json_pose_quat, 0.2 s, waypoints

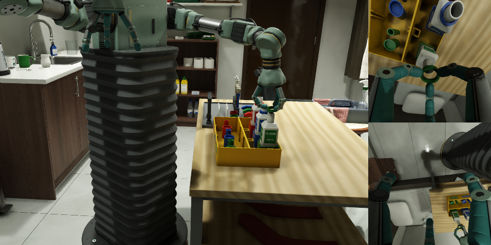R 339 -345 438, 0 0 -100, 0 100 0, 142, tips 0 -82 147, 71 41 147, -71 41 147. L 630 132 207, 7 10 -99, -2 99 10, 33, tips 0 25 132, 20 -12 133, -22 -12 133. Base. Camera 1130 -933 525, -62 72 -31, 75 66 1
{"right": {"position": [0.339, -0.345, 0.438], "rotation": [0.001, 0.000, -1.000, -0.001], "gripper": 0.142, "thumb": [0.000, -0.082, 0.147], "index": [0.071, 0.041, 0.147], "middle": [-0.071, 0.041, 0.147]}, "left": {"position": [0.630, 0.132, 0.207], "rotation": [0.034, -0.008, 0.998, 0.052], "gripper": 0.033, "thumb": [0.000, 0.025, 0.132], "index": [0.020, -0.012, 0.133], "middle": [-0.022, -0.012, 0.133]}, "base": [0.000, 0.000, 0.000]}

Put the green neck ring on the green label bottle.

{"left": {"position": [0.630, 0.131, 0.204], "rotation": [0.027, -0.009, 0.999, 0.026], "gripper": 0.018, "thumb": [0.000, 0.015, 0.126], "index": [0.009, -0.004, 0.126], "middle": [-0.009, -0.004, 0.125]}}
